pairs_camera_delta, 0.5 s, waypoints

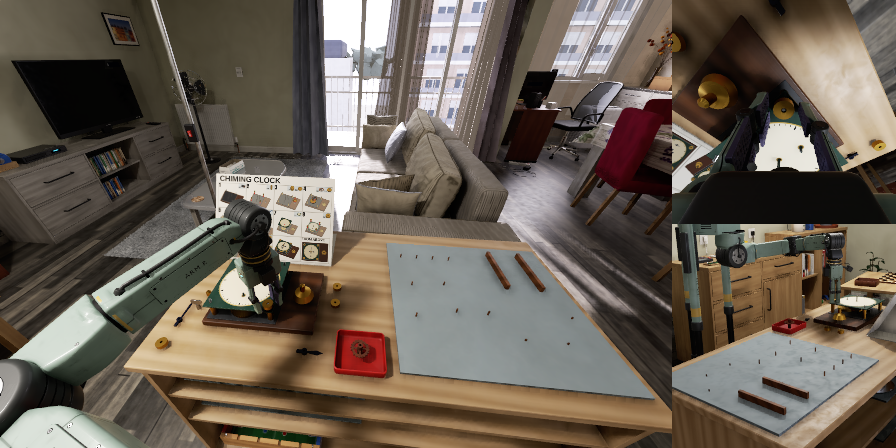R -175 194 631, 0 83 56, -72 38 -58, 38. Base. Camera 607, 0 -83 -56

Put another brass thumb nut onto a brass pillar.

position x=+45 y=-43 z=+7 rotation rx=-0.2 ry=-29.2 rz=-20.0 grip=+4 | base forward=+0 left=+0 turn_left=+0.0
